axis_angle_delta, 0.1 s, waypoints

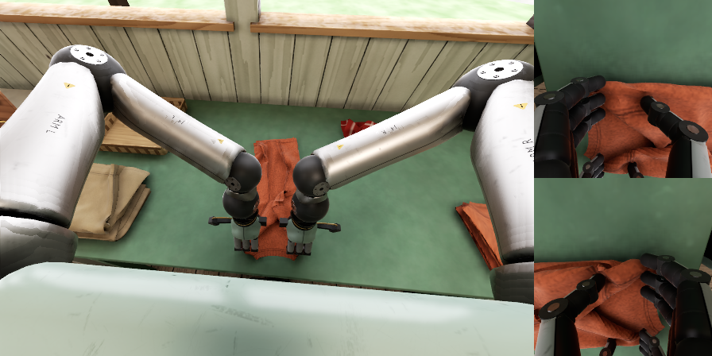R 315 -69 30, -1 0 -100, -100 -2 1, 42, tips 0 -30 145, 23 29 147, 0 29 147, -23 29 147. L 314 75 27, 0 0 -100, 100 2 0, 42, tips 0 30 144, 23 -29 146, 0 -29 146, -23 -29 147. Base. Head 5 57. Camera 124 6 653, 54 4 -84, 8 -100 0

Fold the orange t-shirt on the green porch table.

right position: 0.0 0.0 -0.8; rotation: -0.08 0.59 0.81 0.4; gripper: 4.1; thumb: 0.0 0.1 0.0; index: 0.0 0.0 0.0; middle: 0.0 0.0 0.0; ring: 0.0 0.0 0.0
left position: 0.1 0.0 -0.8; rotation: 0.74 0.25 -0.62 0.6; thumb: 0.0 0.0 0.0; index: 0.0 0.1 0.0; middle: 0.0 0.1 0.0; ring: 0.0 0.0 0.1
base: 0.1 0.0 0.0
head: -0.1 -0.1
